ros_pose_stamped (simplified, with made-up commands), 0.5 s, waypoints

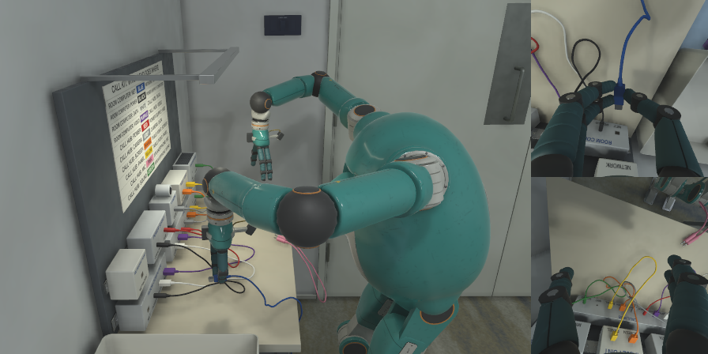R 385 -316 173, 3 1 -100, -35 94 0, 126, tips 0 -75 146, 12 74 147, -12 73 147. L 463 210 107, 4 1 -100, -22 98 0, 8, tips 0 13 144, 12 -13 146, -12 -13 147. Base. Camera 339 1010 682, 2 -93 -38, -100 -2 -1
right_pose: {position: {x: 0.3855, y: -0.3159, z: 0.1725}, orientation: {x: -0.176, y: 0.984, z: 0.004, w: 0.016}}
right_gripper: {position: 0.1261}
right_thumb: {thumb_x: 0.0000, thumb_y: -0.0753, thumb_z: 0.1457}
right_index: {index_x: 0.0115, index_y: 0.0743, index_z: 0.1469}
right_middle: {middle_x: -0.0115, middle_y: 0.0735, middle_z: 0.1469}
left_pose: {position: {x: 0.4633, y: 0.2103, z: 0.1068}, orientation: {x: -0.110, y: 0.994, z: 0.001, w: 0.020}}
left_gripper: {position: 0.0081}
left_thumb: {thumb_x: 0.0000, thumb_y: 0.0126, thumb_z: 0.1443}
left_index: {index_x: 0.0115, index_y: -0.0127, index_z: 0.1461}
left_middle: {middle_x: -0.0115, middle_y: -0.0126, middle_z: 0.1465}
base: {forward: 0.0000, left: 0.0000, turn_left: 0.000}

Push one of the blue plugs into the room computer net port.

right_pose: {position: {x: 0.3853, y: -0.3157, z: 0.1725}, orientation: {x: -0.176, y: 0.984, z: 0.004, w: 0.016}}
right_thumb: {thumb_x: 0.0000, thumb_y: -0.0748, thumb_z: 0.1458}
right_index: {index_x: 0.0115, index_y: 0.0733, index_z: 0.1472}
right_middle: {middle_x: -0.0115, middle_y: 0.0739, middle_z: 0.1467}
left_pose: {position: {x: 0.4633, y: 0.2103, z: 0.1069}, orientation: {x: -0.110, y: 0.994, z: 0.001, w: 0.020}}
left_gripper: {position: 0.0000}
left_thumb: {thumb_x: 0.0000, thumb_y: -0.0195, thumb_z: 0.1233}
left_index: {index_x: 0.0115, index_y: 0.0142, index_z: 0.1323}
left_middle: {middle_x: -0.0115, middle_y: 0.0144, middle_z: 0.1319}
